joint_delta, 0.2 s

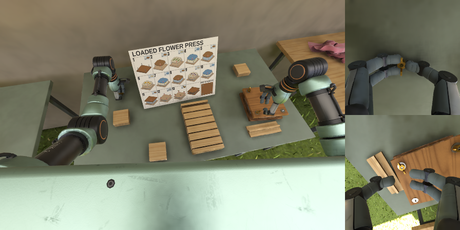R joints 5 50 105 52 -105 26, 429 -443 115, 0 0 -100, 97 -24 0, 24, tips 0 -22 129, 12 19 130, -12 20 131. L joints 36 5 57 4 -92 -2, 600 285 -1, 0 0 -100, -100 -1 0, 5, tips 0 13 129, 12 -10 130, -12 -9 130. Torso joints 742. Base. Camera 116 -3 682, 45 -1 -89, -3 -100 0

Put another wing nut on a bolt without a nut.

R499501501501501501501t500500500i500500499m500500500 L491501546502468528495t500496498i500504498m500503499 B500500500
